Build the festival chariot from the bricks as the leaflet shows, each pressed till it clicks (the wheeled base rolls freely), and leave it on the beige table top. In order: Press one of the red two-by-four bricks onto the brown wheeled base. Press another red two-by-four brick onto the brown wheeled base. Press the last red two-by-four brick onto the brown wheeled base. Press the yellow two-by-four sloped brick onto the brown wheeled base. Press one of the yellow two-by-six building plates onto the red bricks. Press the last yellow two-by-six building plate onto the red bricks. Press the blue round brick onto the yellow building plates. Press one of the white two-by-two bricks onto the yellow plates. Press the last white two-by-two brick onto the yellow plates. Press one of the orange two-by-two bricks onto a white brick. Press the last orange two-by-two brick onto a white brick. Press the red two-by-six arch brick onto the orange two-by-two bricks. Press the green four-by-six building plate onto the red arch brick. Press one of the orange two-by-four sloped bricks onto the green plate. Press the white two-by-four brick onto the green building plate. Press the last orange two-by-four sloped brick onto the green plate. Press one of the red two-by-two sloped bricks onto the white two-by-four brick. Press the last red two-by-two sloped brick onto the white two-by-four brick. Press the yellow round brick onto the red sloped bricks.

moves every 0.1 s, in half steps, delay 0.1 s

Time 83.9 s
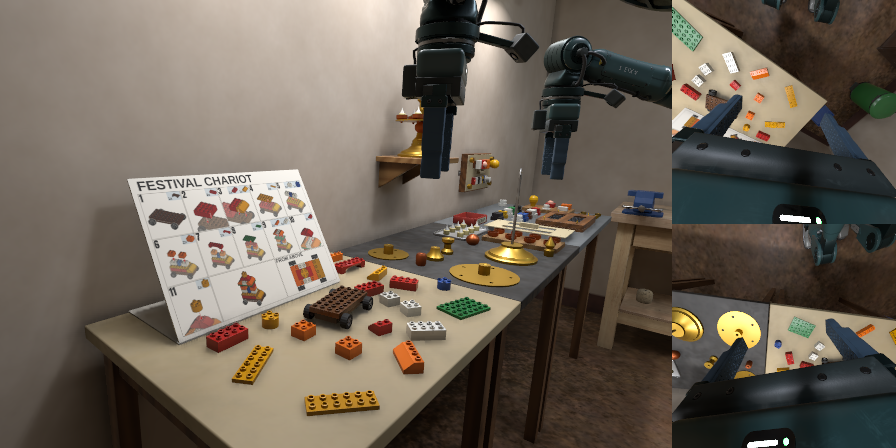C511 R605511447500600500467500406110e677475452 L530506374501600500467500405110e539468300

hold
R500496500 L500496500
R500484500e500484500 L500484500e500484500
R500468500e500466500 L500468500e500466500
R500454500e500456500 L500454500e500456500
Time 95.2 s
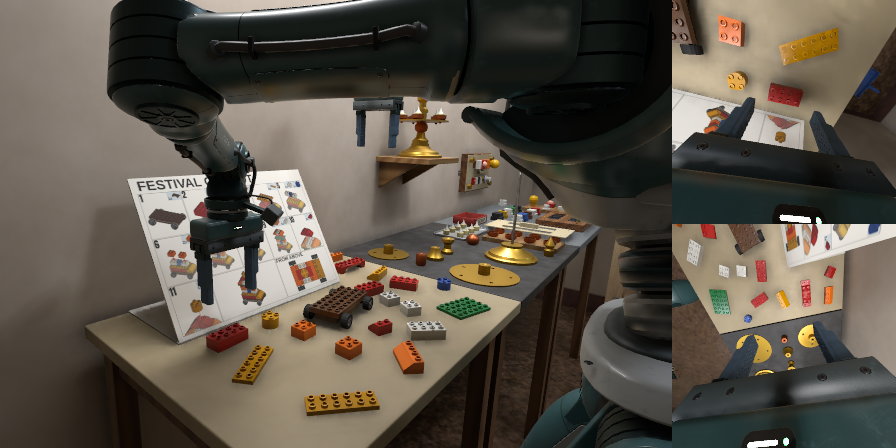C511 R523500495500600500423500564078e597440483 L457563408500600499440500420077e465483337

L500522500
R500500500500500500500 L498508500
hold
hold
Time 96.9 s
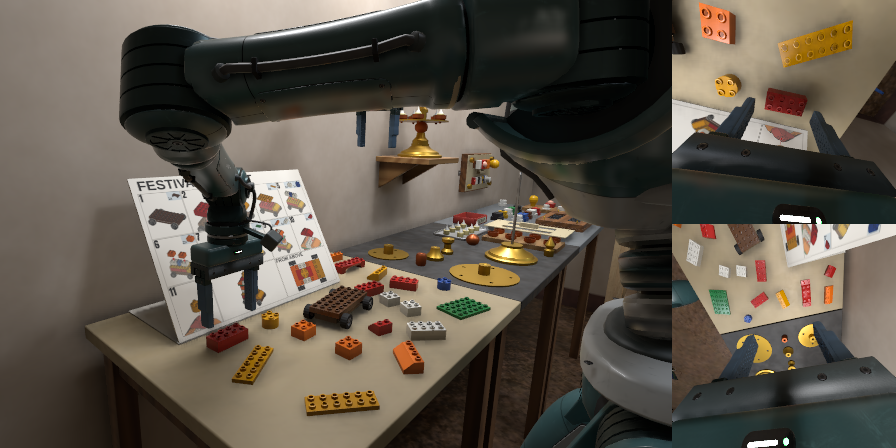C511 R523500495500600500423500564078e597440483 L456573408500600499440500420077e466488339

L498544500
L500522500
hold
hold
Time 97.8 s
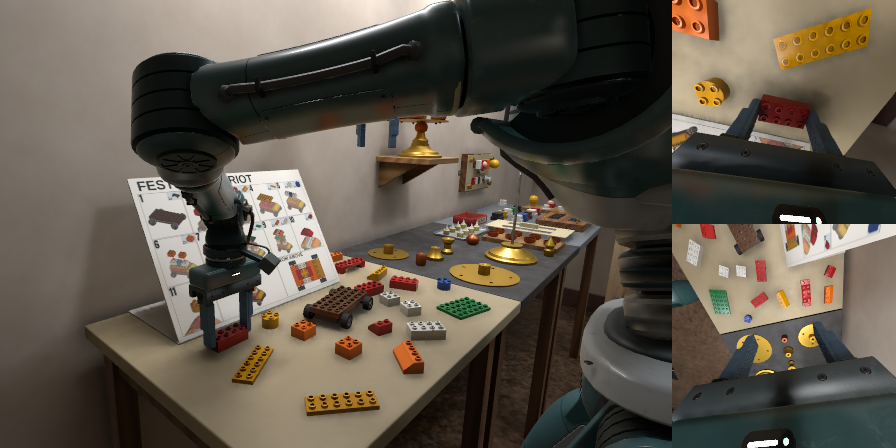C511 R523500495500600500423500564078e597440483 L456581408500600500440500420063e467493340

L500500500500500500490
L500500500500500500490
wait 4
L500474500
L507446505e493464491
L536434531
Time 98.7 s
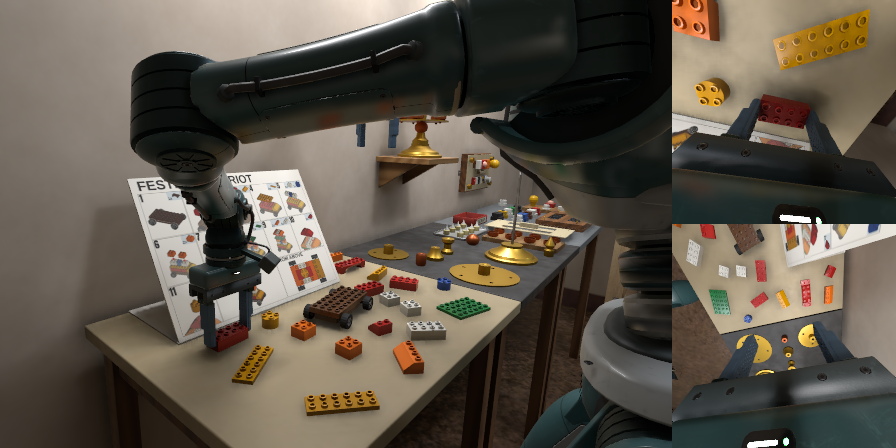C511 R523500495500600500423500564078e597440483 L456580408500600499440500420062e467492340

L567440556500496500500
L589456573500492500500
L596474580500490500500
L599484585500490500500
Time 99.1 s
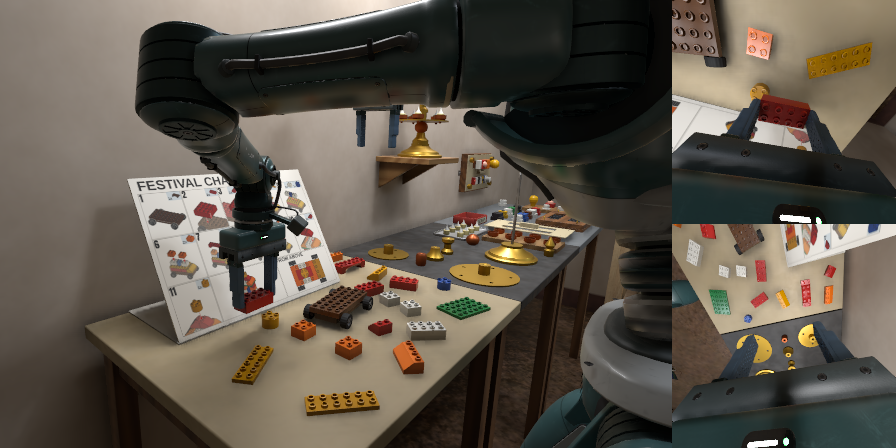C511 R523500495500600500423500564078e597441483 L468566418500600500443500418062e467485347

L599484585500490500500
L601484583500490498500
L597490583500490498500
L583508570
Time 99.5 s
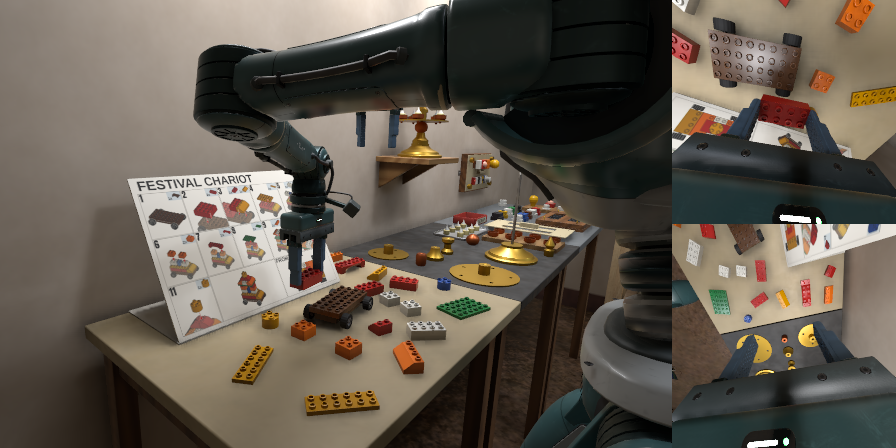C511 R523500495500600500423500564078e597441483 L490563437500600500449500414062e474486366

L565524556502496500500
L538530532
L513528510
L500520500
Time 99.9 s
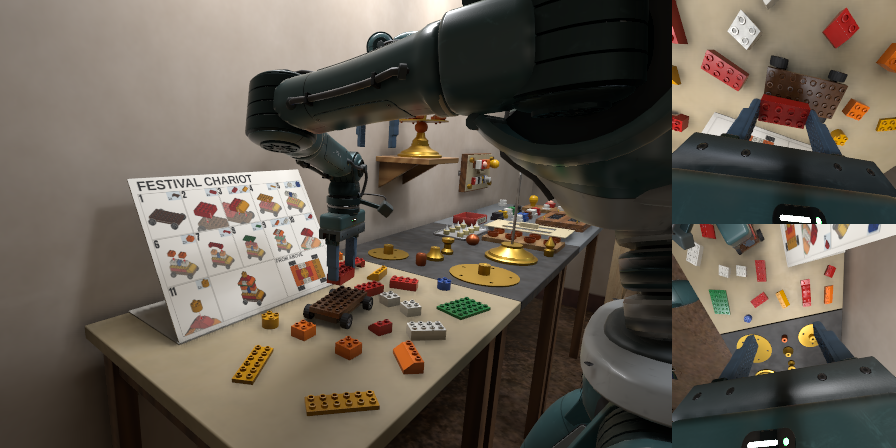C511 R523500495500600500423500564078e597441483 L505566448500600500453500412062e483490379

L498512500
hold
hold
hold
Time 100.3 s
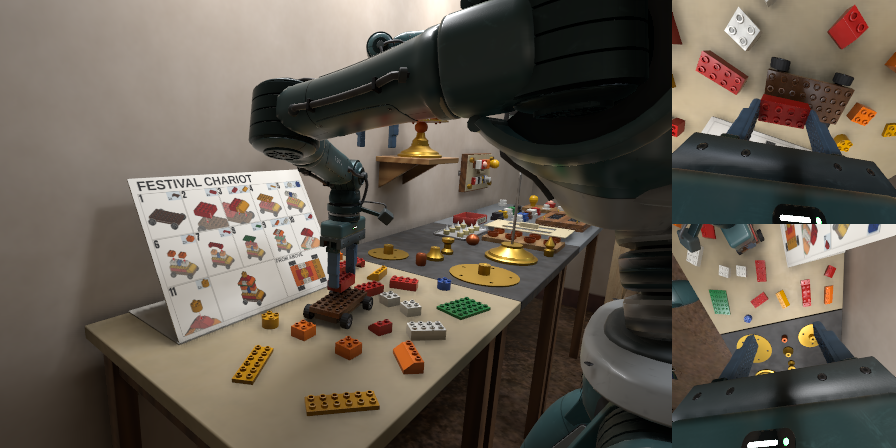C511 R523500495500600500423500564078e597441483 L505569449500600500453500412062e484491379

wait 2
L498504502498500500500
L495506503496498499500
L496510501496498499500
L498514500
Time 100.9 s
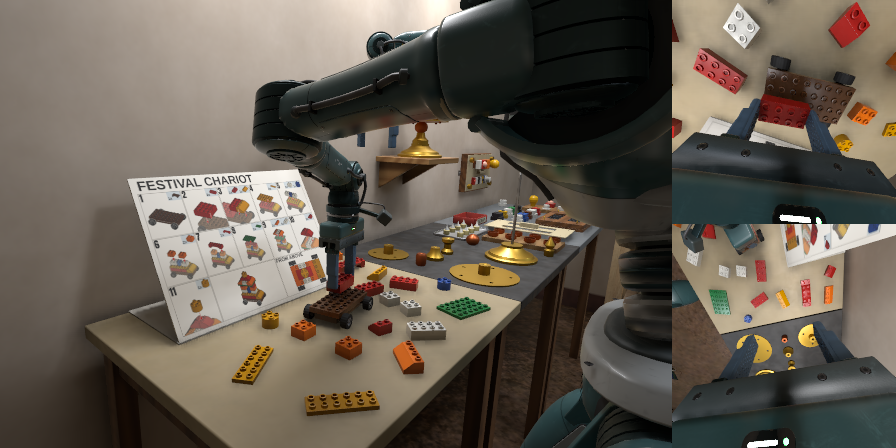C511 R523500495500600500423500564078e597441483 L504570449500600498453499412062e485492380

L500512500
L502508500
L500508500
L500510498
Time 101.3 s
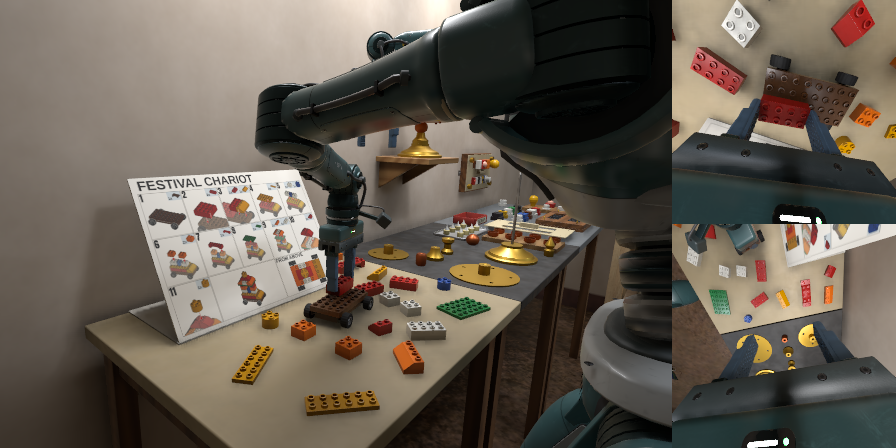C511 R523500495500600500423500564078e597441483 L504571449500600499453499412062e485493380

hold
hold
hold
L498506498
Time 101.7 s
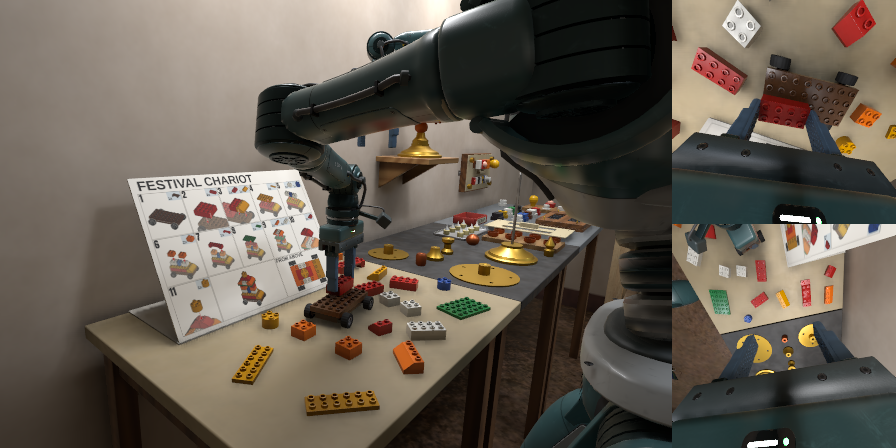C511 R523500495500600500423500564078e597441483 L504571449501600499453499412062e485493380

L498500498
L500498498
L500496500
L502496500
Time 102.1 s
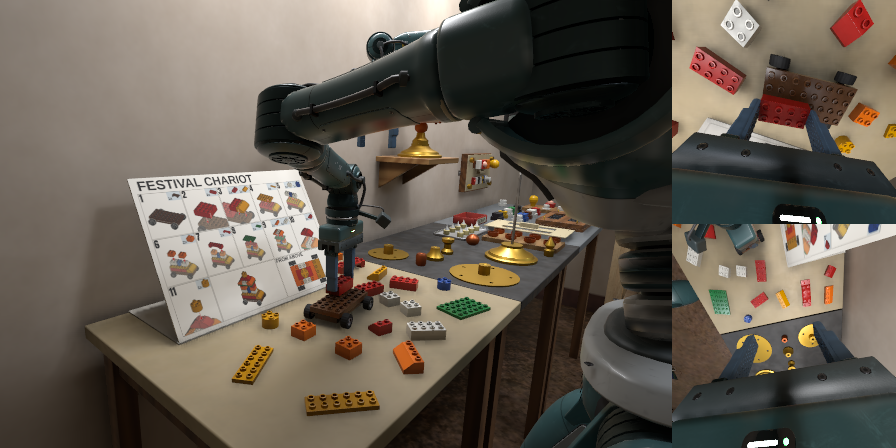C511 R523500495500600500423500564078e597441483 L504571449501600498453498412062e485493380

L504498501
hold
L502504500
L500506500
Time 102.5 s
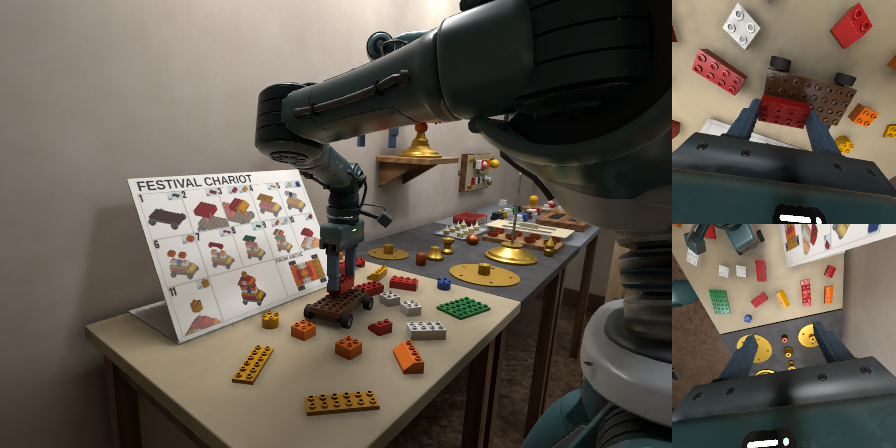C511 R523500495500600500423500564078e597441483 L505571449500600498453498412062e485493380

L500506500
L500506500
hold
hold
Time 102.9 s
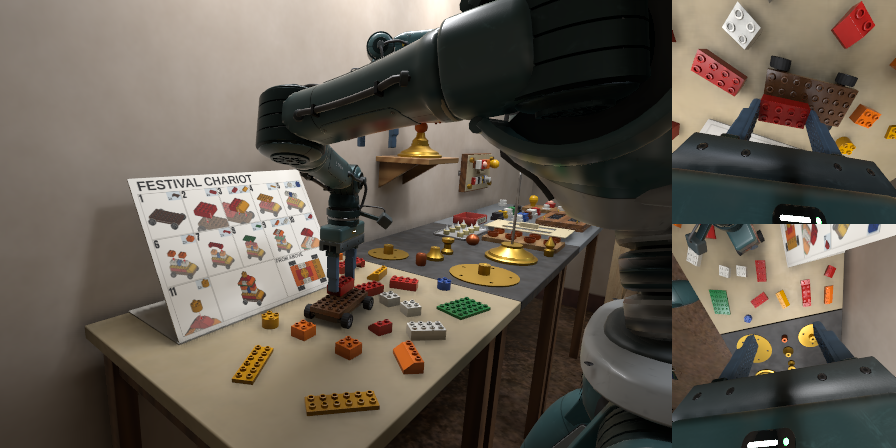C511 R523500495500600500423500564078e597441483 L505572449500600498453499412062e485493380

hold
hold
R500500500 L500514498
L500520498
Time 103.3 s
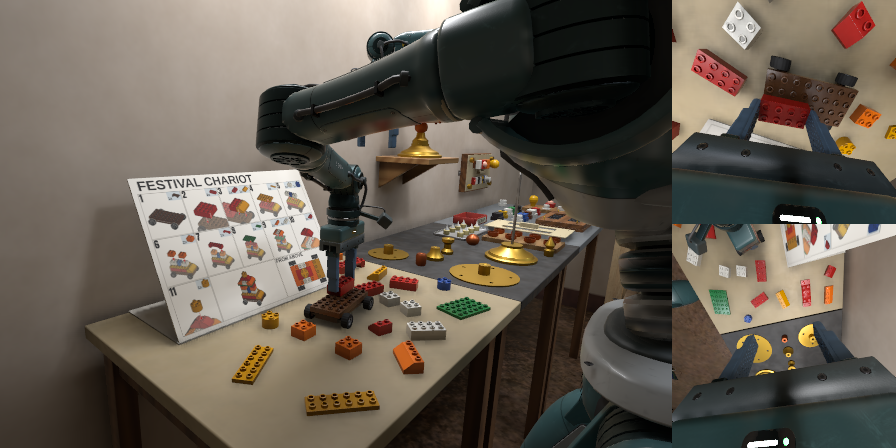C511 R523500495500600500423500564078e597441483 L505572449501600498453499412062e485493380

L498526498
L499532496
L499536496
L497536493
